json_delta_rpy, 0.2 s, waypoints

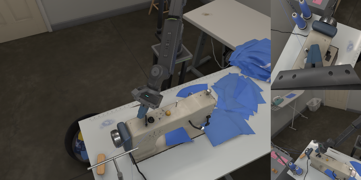R 387 412 268, 57 38 -73, 55 -83 0, 0. Camera 571 818 973, -23 -59 -77, -92 39 -2

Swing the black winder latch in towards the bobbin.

{"arm": {"position": {"x": -14.2, "y": -9.6, "z": 33.0}, "rotation": {"roll": 0.1, "pitch": 0.0, "yaw": 0.0}, "grip": 0.43}}
